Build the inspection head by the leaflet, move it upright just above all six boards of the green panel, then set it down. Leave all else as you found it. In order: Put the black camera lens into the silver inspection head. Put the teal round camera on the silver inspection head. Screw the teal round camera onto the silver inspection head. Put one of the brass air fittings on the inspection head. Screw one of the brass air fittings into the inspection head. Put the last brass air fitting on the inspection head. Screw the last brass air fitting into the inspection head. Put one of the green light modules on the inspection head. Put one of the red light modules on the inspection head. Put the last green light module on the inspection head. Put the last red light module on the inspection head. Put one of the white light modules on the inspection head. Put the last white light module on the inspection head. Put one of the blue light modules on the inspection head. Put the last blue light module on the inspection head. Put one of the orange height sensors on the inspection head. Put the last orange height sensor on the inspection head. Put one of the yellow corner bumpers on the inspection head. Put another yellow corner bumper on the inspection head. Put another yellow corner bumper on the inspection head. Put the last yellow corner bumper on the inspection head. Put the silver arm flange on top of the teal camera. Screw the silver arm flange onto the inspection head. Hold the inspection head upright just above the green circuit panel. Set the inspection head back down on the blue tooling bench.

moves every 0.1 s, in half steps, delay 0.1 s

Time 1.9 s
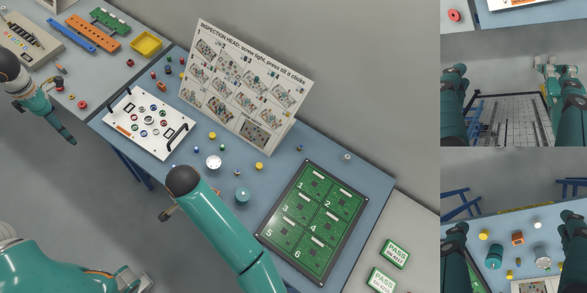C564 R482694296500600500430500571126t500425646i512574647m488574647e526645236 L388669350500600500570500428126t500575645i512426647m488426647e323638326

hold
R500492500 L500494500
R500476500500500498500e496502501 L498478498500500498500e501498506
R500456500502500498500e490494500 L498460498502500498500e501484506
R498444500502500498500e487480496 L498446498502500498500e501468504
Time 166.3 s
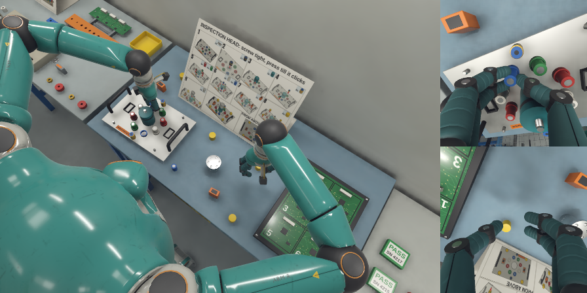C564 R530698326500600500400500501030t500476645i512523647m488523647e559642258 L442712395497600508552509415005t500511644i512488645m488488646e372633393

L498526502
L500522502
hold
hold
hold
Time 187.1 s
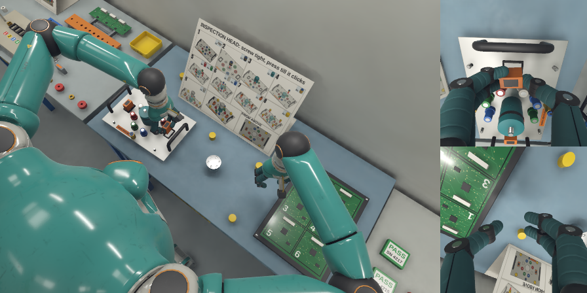C564 R540693316500600500400500501030t500476645i512523647m488523647e561637244 L457707369502600499442500419021t500519644i512485645m488477647e387636395

Li500501500
hold
L500502498
L501506494502506500500t500489496i500499500m500518494
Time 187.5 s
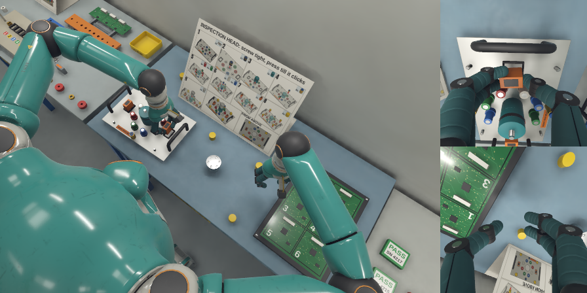C564 R540693316500600500400500501030t500476645i512523647m488523647e561637244 L457707370502600500442501419021t500519644i512485645m488477647e387637395

L501510492506512501500
L503510494
L502510498502504500500
L500510500
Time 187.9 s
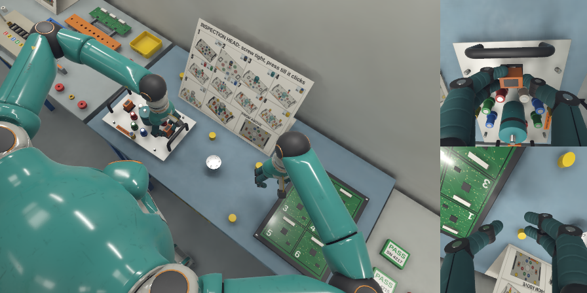C564 R540693316500600500400500501030t500476645i512523647m488523647e561637244 L458709368501600502437503422021t500519644i512484645m488477647e389638395

L500510500
L500514500t500488496i500501500m500519494
L500518500t500486495i500503500m500521493
L500518500t500488496i500501500m500519494
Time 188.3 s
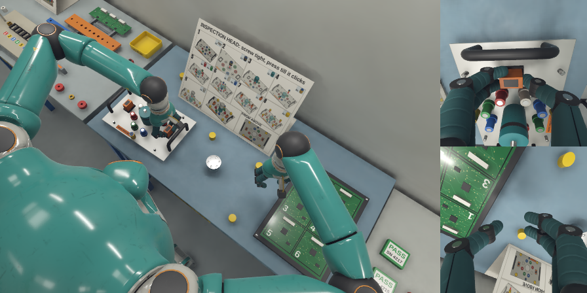C564 R540693316500600500400500501030t500476645i512523647m488523647e561637244 L458711369501600503437503423021t500519644i512485645m488477647e389639395

L498524500t500486495i500502500m500520493
Lt500484494i500507497m500518495
Lt500483494i500508497m500518495
Lt500483493i500508497m500519495
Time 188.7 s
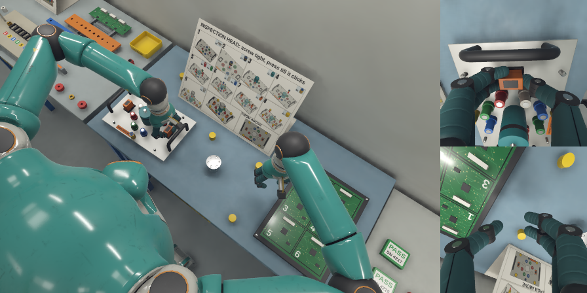C564 R540693316500600500400500501030t500476645i512523647m488523647e561637244 L458712368502600503436503423020t500518644i512486644m488476646e389640394

L500518500498498500500t500482493i500507497m500520494
hold
R506498503 Lt500487495i500504498m500516496
R523496506 L500508500500500500500t500496499i500501500m500506499
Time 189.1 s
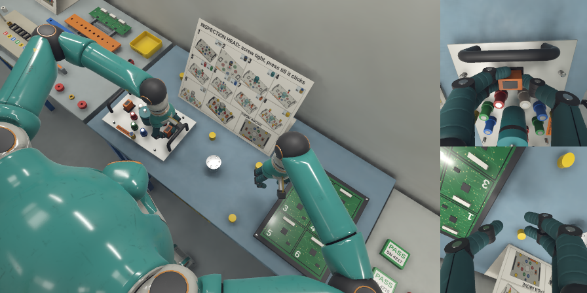C564 R540693316500600500400500501030t500476645i512523647m488523647e561637244 L458712368502600503437503423018t500518643i512488644m488476646e389640394

R545494512 L500502500t500501500i500499500m500500501
R566492515 L500500500t500502500i500498500m500499500
R576492517 Lt500503500i500496500m500498500
R565500513 L500498500t500504500i500495500m500497499
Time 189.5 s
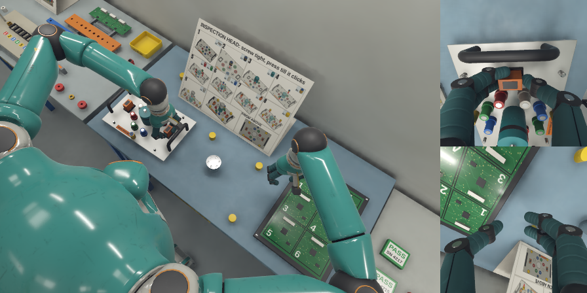C564 R551692319500600500400500501030t500476645i512523647m488523647e561637244 L458712368502600503436503423022t500520644i512487644m488474647e389640395

R543508509 L500492500t500504501i500490502
R522508504 L500468498500496500500i500490502
R508504501 L505444493500492500500t500501500i500492501m500502500
L524436468500480500500i500497500
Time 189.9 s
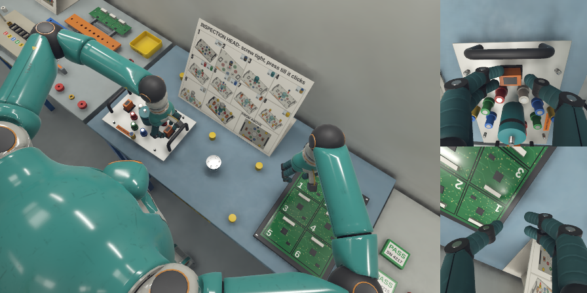C564 R559693320500600500400500501030t500476645i512523647m488523647e561638246 L458707368502600503438504421032t500524644i512477645m488471646e389638395

L545444441498468502500t500501500i500499500
L563468417498458502500t500502501i500499501e598486484
L571492406498450500500t500502501e612496474
L574502401498444500500t500502501
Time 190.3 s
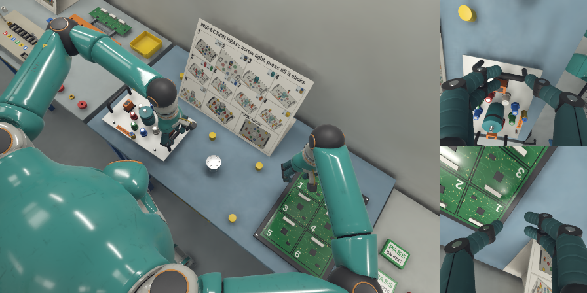C564 R559693320500600500400500501030t500476645i512523647m488523647e561638246 L469698354501600502461503408034t500525645i512475646m488474646e402633393

L574502399498440500500
L574502399498436500500
L576504401498436498500
L576504401498436498500
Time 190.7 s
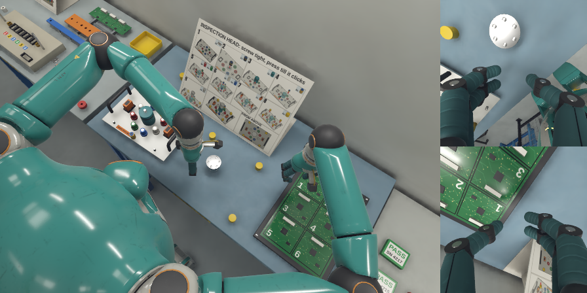C564 R559693320500600500400500501030t500476645i512523647m488523647e561638246 L485698332500600502506502400035t500527645i512474646m488474646e428635383

L576504399498438500500
L576504399498442500500
L573508403498446498500
L566526410498454498500
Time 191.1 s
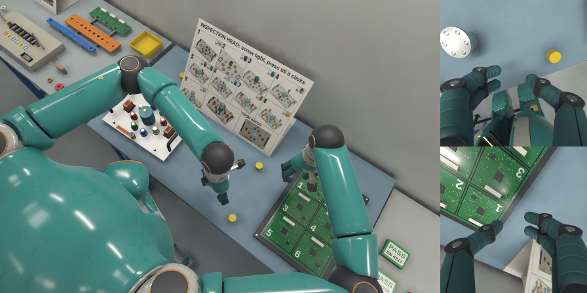C564 R559693320500600500400500501030t500476645i512523647m488523647e561638246 L502699310499600501549501413035t500527645i512474646m488474646e448636365

L555546426498464498500
L536556453500478498500
L516554480500490498500
L505534497
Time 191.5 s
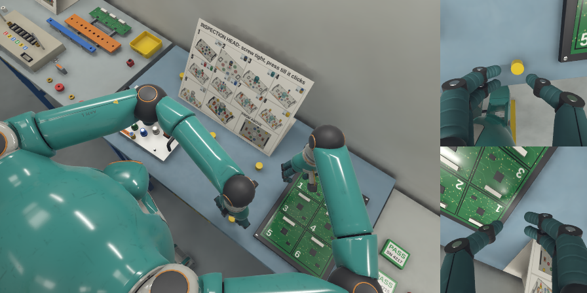C564 R559693320500600500400500501030t500476645i512523647m488523647e561638246 L512709296499600501567501426035t500527645i512474646m488474646e459641348

hold
hold
hold
L503510496
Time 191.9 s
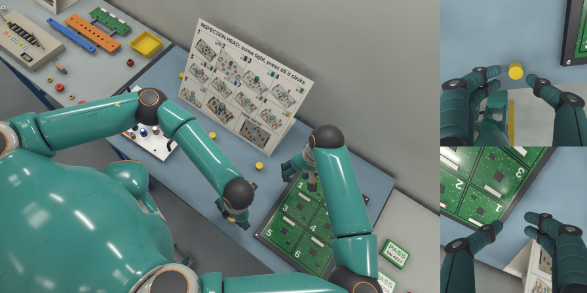C564 R559693320500600500400500501030t500476645i512523647m488523647e561638246 L513712296500600500568500427035t500527645i512474646m488474646e459643347

L507518495
L505522495
L503520496498500500500t500496500i500503500m500504500
L500518500t500495500i500504500
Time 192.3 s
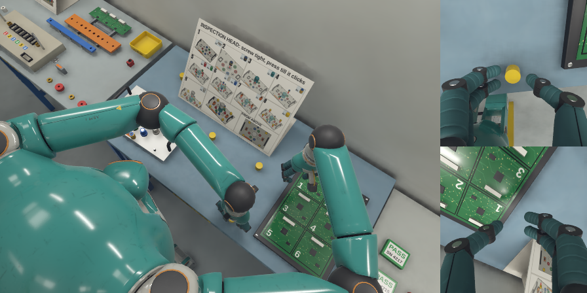C564 R559693320500600500400500501030t500476645i512523647m488523647e561638246 L513715295500600500568500426035t500526645i512475646m488474646e459645345

L500514502t500495500i500504500m500504500
Lt500495500i500504500m500504500
Lt500495500i500504500m500504500
Lt500495500i500504500m500504500
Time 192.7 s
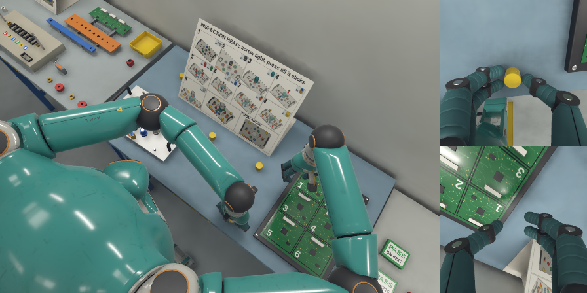C564 R559693320500600500400500501030t500476645i512523647m488523647e561638246 L514718295500600500568499427023t500520645i512479646m488479646e459647345

L500500500t500495500i500504500m500504500
Lt500495500i500504500m500504500
Lt500501500i500504500m500499500
L500496500t500494498i500503499m500504499
L493476505500496500500t500485493i500510496m500512496
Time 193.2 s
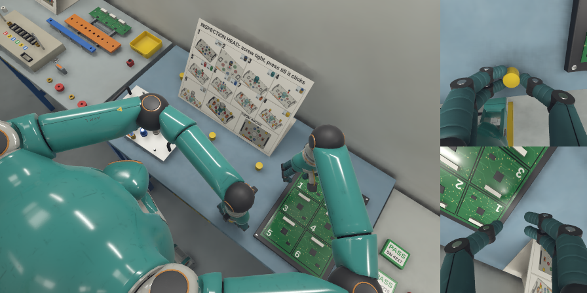C564 R559693320500600500400500501030t500476645i512523647m488523647e561638246 L514718295500600499568499427017t500516646i512483647m488481647e459647345

L481454515500494500500t500481491i500512495m500515495
L455448537502490502500t500483492i500512495
L429454557500486502500t500483492i500513495m500515494
L413468569500482500500t500482492i500514495m500516494
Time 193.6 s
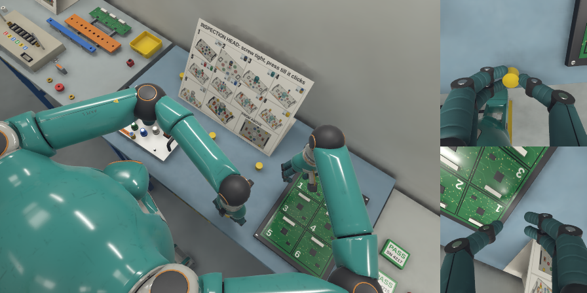C564 R559693320500600500400500501030t500476645i512523647m488523647e561638246 L509710299500600500571500430014t500514645i512484646m488482646e457642352

L408480574500480500500t500479490i500516494m500518493
L406488575500478502500t500477489i500518493m500519492
L406494575499476504500t500477488m500520491
L404496575501474504500
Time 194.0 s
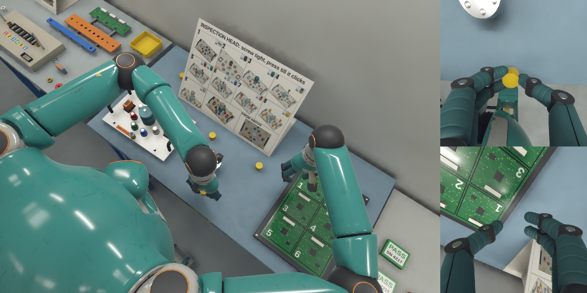C564 R559693320500600500400500501030t500476645i512523647m488523647e561638246 L489704314501600500581499441013t500514645i512484646m488483646e442638372

L404496575502472502500m500520492
L406496575500472502500
L406496577500472502500
L406496575502472502500
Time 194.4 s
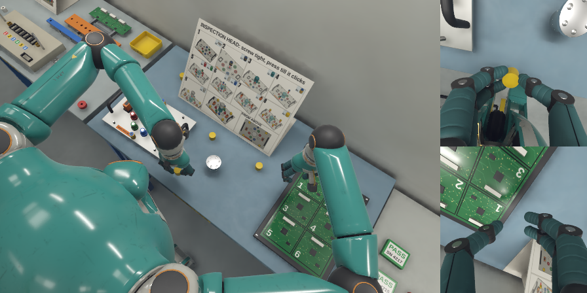C564 R559693320500600500400500501030t500476645i512523647m488523647e561638246 L468703331500600500591500459013t500514645i512484646m488483646e420637387

L406494573502472502500
L408494574500472502500
L408496574500474502500
L406496573500474500500
